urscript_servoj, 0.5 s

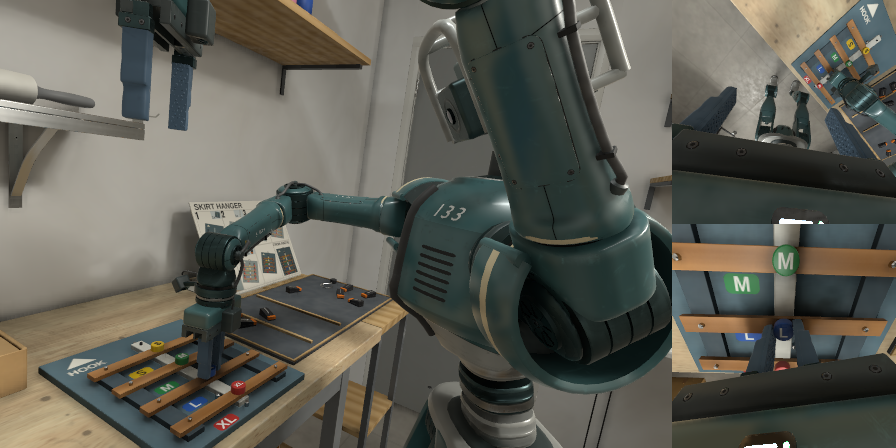R joints 89 33 -103 103 -94 77 90, 436 -111 50, -1 1 -100, -34 -94 0, 23. L joints 147 12 -129 62 -32 101 -144, 467 112 455, 0 0 -100, 0 -100 0, 110. Torso joints 461. Base. Camera 317 542 425, -11 -98 -15, -99 9 13
servoj([1.5486, 0.5726, -1.7945, 1.7897, -1.6328, 1.3406, 1.5707]) # right
rq_move(203) # right
servoj([2.5702, 0.2023, -2.2537, 1.0894, -0.5662, 1.7666, -2.5066]) # left
rq_move(0) # left
set_torso([0.461])
set_base([0.000, 0.000, 0.0000])

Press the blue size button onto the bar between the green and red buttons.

servoj([1.5261, 0.5682, -1.8045, 1.7748, -1.6515, 1.3247, 1.5656]) # right
rq_move(224) # right
servoj([2.5637, 0.1970, -2.2541, 1.0758, -0.5667, 1.7716, -2.5114]) # left
set_torso([0.460])
set_base([0.000, 0.000, 0.0001])
